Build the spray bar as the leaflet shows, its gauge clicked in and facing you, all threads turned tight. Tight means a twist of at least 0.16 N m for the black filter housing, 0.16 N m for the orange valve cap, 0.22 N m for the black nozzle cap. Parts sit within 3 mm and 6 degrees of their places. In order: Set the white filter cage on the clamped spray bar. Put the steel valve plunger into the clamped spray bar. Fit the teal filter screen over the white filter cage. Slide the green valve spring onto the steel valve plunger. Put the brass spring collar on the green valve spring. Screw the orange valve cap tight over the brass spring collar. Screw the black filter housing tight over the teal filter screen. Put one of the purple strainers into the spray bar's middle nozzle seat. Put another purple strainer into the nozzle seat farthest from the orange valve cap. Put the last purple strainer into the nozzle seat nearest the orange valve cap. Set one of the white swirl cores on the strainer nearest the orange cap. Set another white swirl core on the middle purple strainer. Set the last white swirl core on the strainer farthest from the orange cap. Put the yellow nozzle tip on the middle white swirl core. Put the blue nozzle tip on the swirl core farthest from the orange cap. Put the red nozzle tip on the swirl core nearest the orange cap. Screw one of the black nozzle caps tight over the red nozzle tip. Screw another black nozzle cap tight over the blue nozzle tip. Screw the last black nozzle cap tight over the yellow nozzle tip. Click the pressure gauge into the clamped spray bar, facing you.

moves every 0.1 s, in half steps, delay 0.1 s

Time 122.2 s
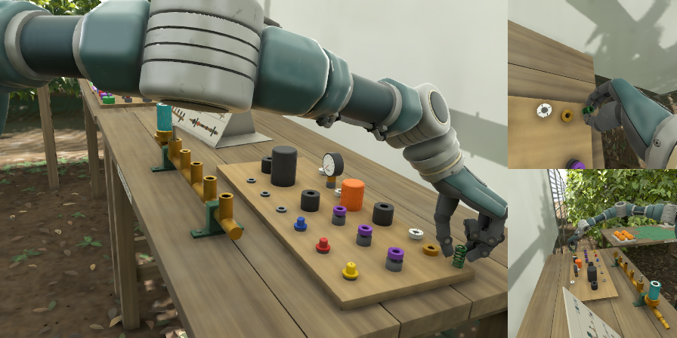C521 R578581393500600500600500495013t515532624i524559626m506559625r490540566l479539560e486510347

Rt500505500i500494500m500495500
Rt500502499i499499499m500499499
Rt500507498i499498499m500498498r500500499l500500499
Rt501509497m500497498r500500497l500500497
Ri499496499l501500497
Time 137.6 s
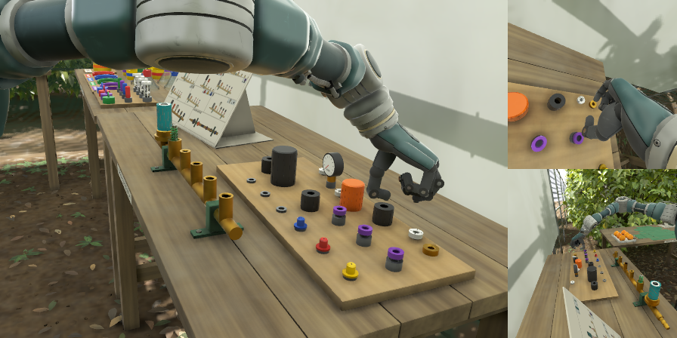C521 R563574407500600501600500494020t517523606i517571608m506544574r490541566l479539560e486503346

R548556462
R527550480498502499500
R507536494
R500522500
R496510500
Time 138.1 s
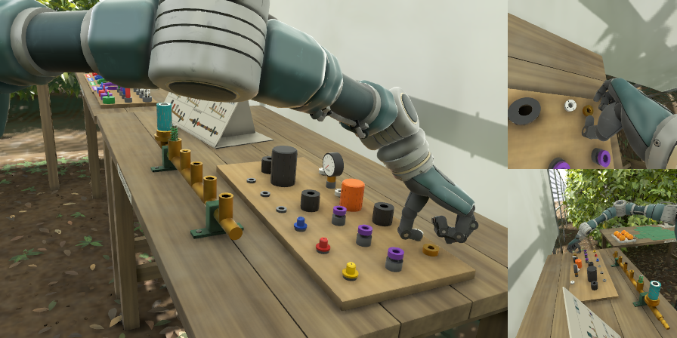C521 R571586401500600500600500493020t517523606i517572608m506544574r490541566l479539560e488508350

hold
hold
R497498501
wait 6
R497496501
hold
hold
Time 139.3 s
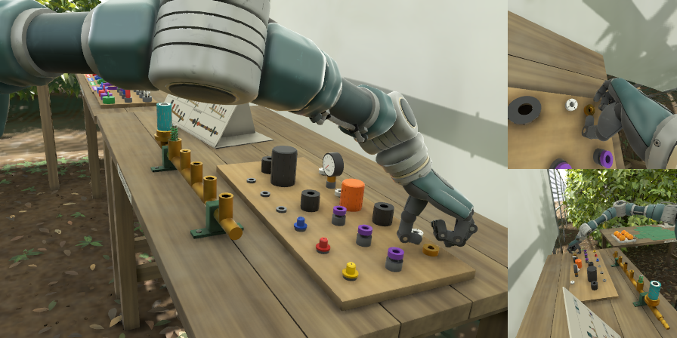C521 R571586402500600500600500493020t517523606i517572608m506544574r490541566l479539560e488508350

R496498500
hold
R497502501
R498508499
R498510499
R498508499
R497506501
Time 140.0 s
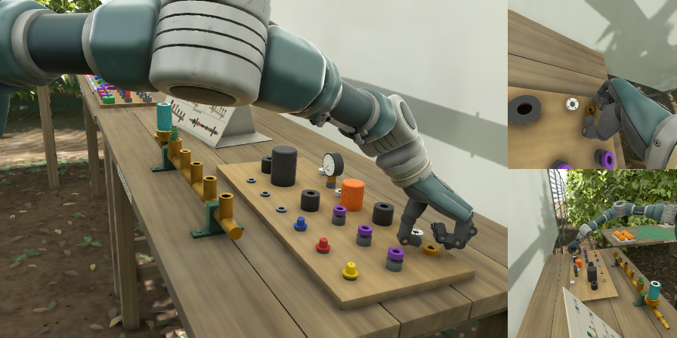C521 R571588401500600500600500493020t517523606i517572608m506544574r490541566l479539560e488509350

R496508500
R496508500
R497508501
R497508501
R497498501
